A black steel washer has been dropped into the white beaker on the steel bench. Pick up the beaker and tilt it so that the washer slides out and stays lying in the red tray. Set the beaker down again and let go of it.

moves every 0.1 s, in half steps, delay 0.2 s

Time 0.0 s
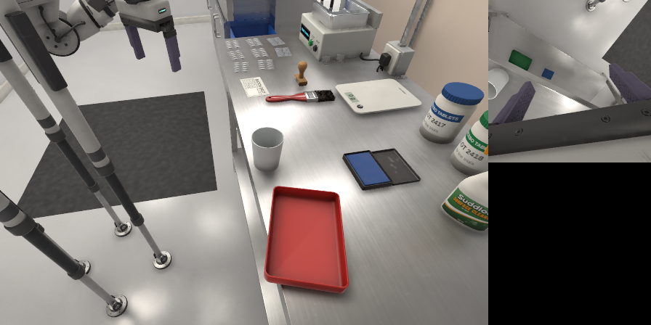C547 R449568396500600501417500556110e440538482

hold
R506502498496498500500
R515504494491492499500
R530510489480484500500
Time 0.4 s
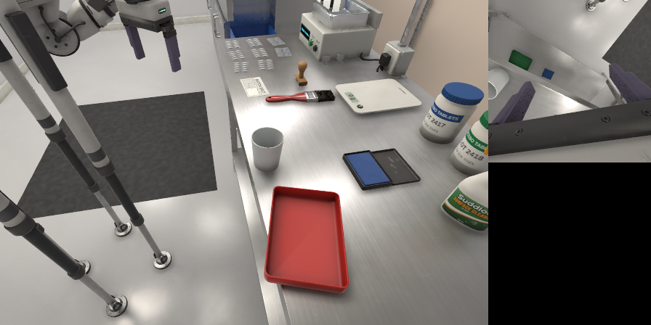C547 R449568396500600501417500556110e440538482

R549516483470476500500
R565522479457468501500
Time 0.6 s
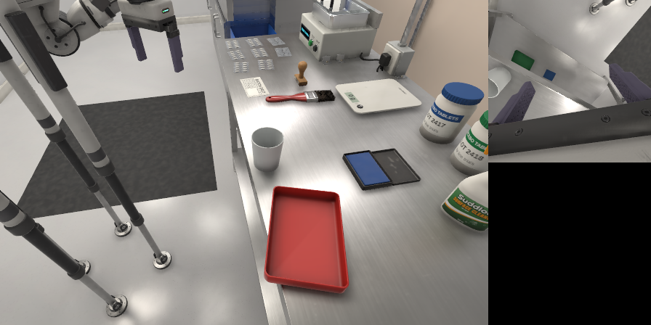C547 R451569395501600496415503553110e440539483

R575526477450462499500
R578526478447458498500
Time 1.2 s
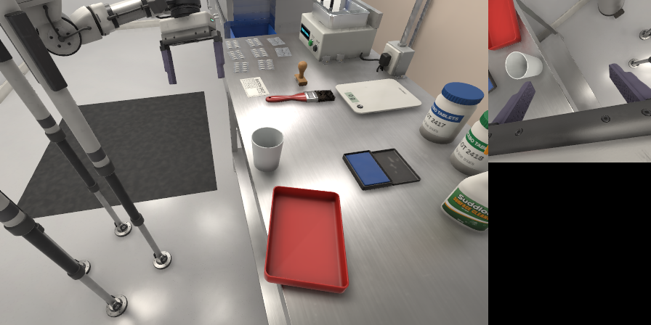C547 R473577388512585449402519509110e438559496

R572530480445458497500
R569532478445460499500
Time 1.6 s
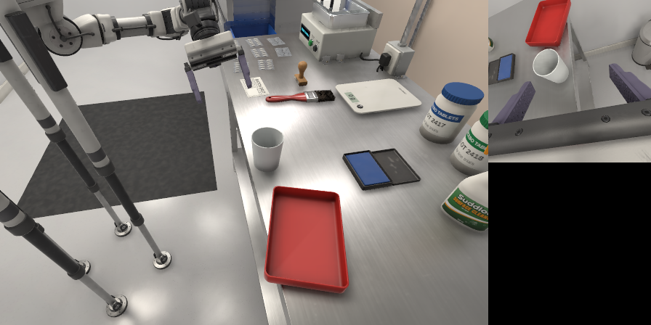C547 R489583384532560427405516472110e434580502

R545528479460470497500
R532522482471478499500
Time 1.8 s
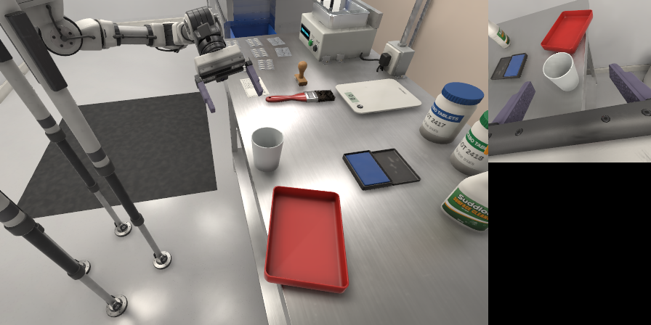C547 R496588382543546423411510456110e431591502

R519514488482484499500
R508508494491492499500
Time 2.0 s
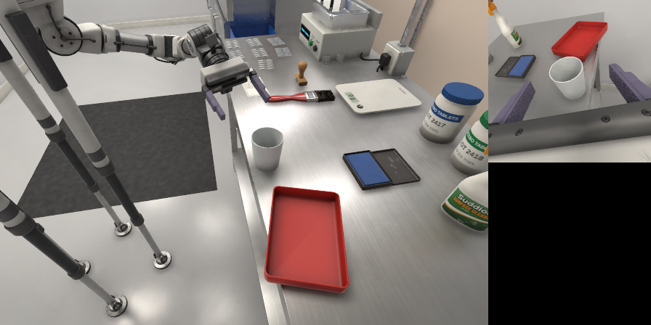C547 R501591380551536422416503446110e429602500

R504502498496498500500
hold
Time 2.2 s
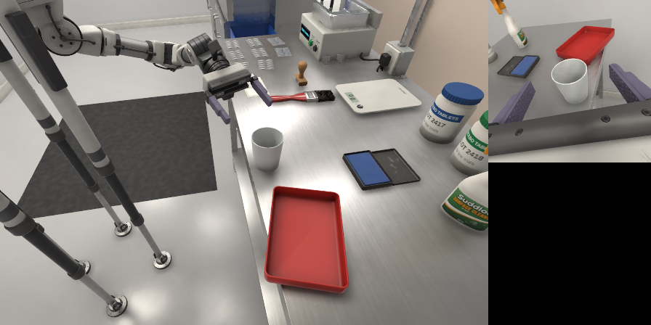C547 R502592379554532423418501443110e428608497

R500500500
hold
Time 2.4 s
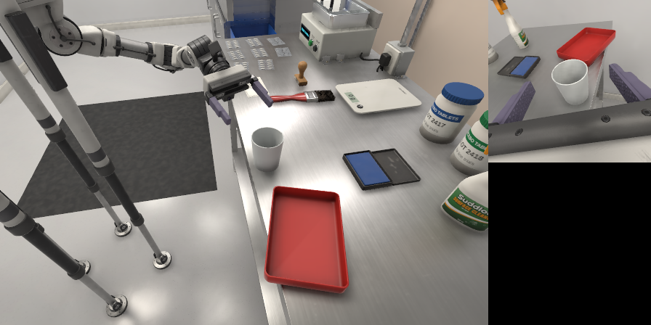C547 R503592379555531422418500442110e427609496

R503508497
R509516490
R519534479
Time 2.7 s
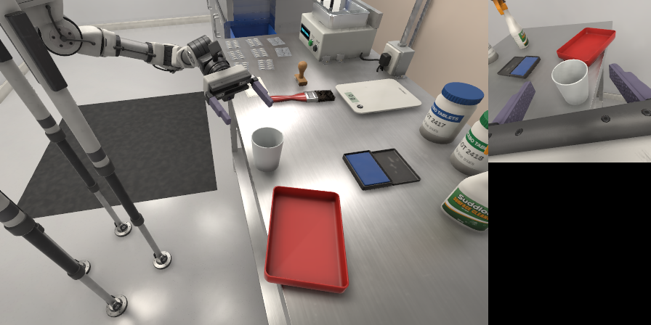C547 R503592379555531422418500442110e427609496

R529552470
R535562464
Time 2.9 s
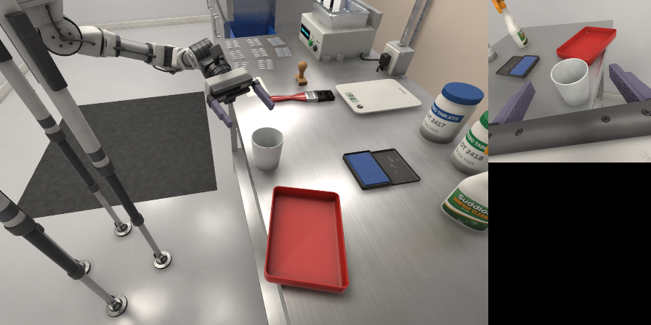C547 R504594377555531422418500442110e427610496

R534564457500498500470
R530554459
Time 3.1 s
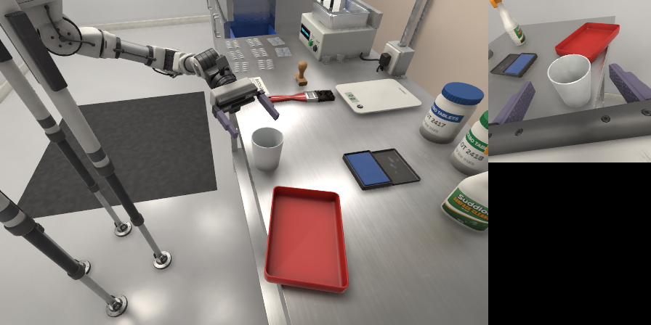C547 R507601374555531422418500442110e428612493

R526538465
R520522474
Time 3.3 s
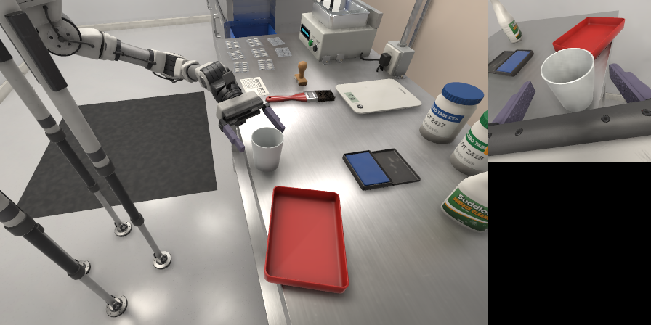C547 R511607369555531423419500442110e429614488

R513512484
R506504493
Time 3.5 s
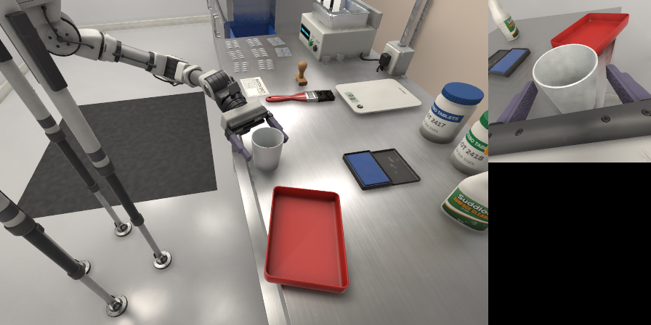C547 R513610366555531423419500442102e431615484

hold
hold
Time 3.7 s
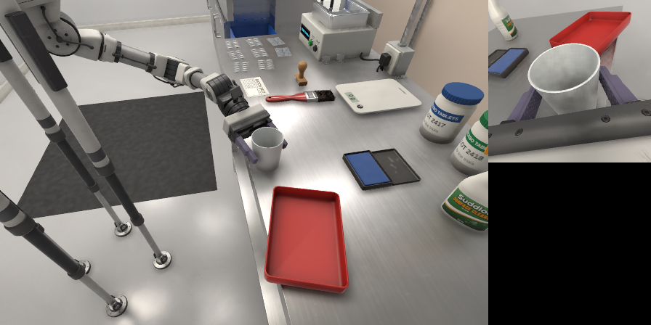C547 R514612364555531423419500442080e432616482

R500500500500500500497
hold
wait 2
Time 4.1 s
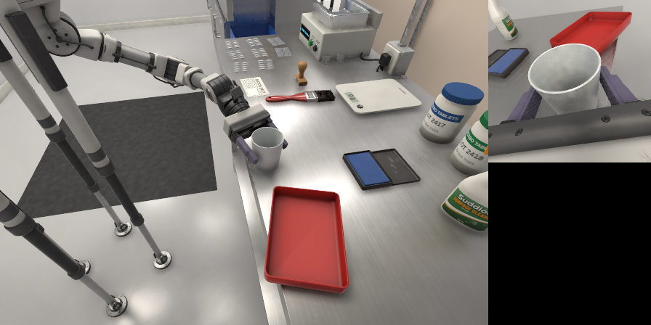C547 R514612364556531423419500442080e432616482

R500500500500500500497
hold
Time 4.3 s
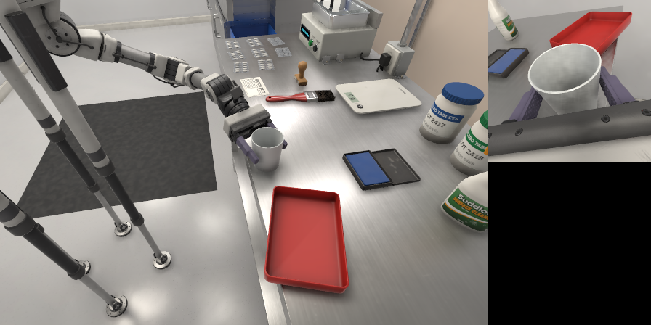C547 R514612364556531423419500442077e432616482

R500500500500500500497
hold
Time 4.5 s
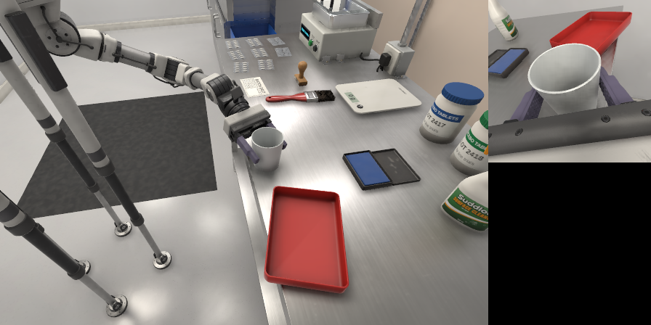C547 R514612364556531423419500442074e432616482

R500500500500500500497
hold
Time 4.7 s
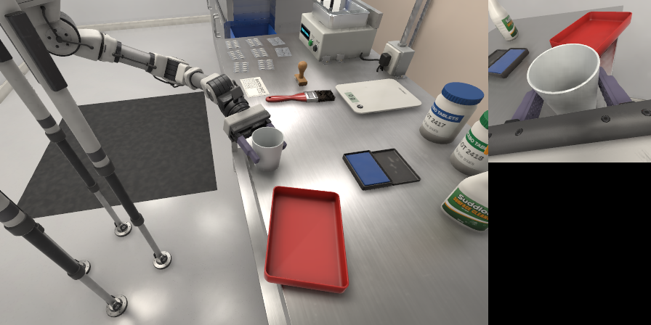C547 R514612364556531423419500442072e432616482

R500496500500500500497
R500486500500500500497
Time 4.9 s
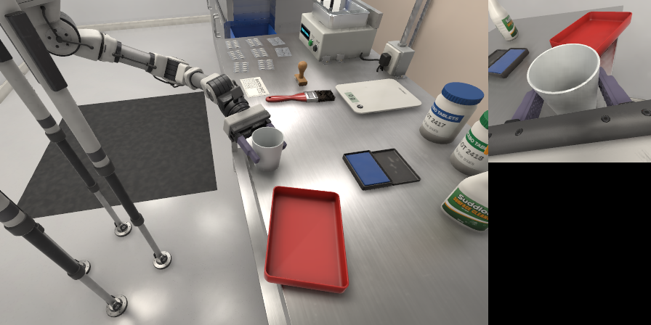C547 R514612364556531423419500442071e432616482

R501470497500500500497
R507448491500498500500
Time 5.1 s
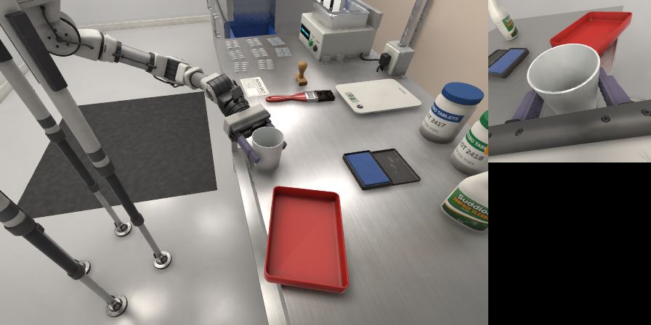C547 R515611364556531423419500442071e432616482

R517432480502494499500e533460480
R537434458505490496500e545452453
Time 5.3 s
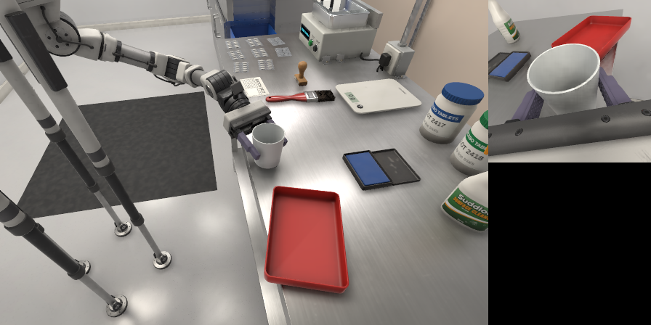C547 R515608364556531423419500441072e433614482

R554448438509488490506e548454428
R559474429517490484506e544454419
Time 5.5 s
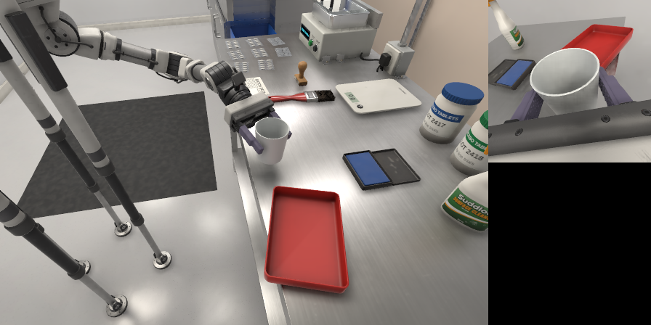C547 R517600361558531425421501439073e436610480

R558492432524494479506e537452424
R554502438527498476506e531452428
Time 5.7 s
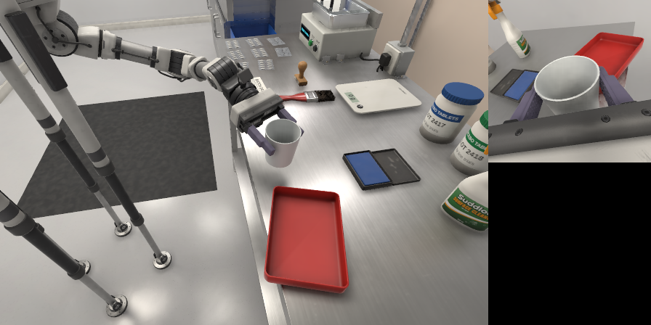C547 R523595353562532428423506436075e441605473

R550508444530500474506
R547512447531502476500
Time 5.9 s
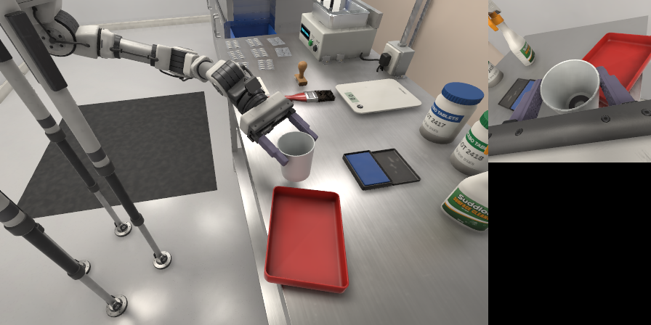C547 R529594346566533432425519436076e445600464

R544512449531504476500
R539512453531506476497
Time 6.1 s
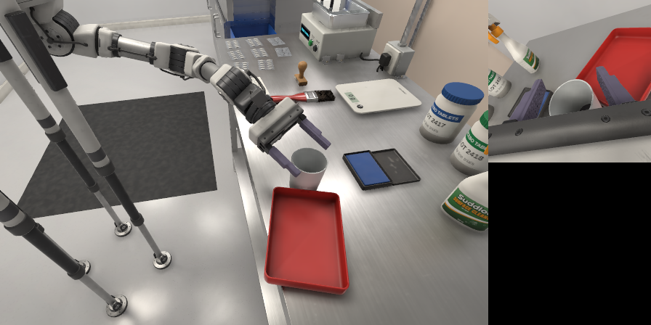C547 R534595340568534436427532440076e448594457

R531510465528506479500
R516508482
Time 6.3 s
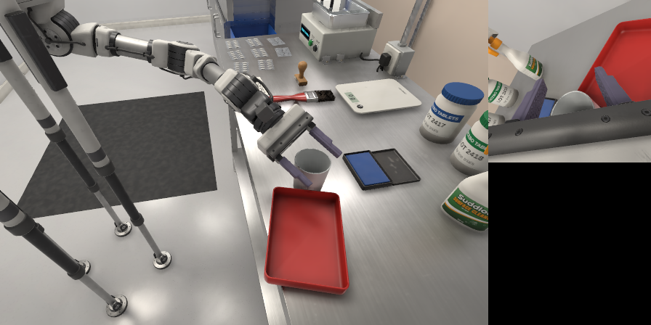C547 R539596335570535438429544445072e450589450

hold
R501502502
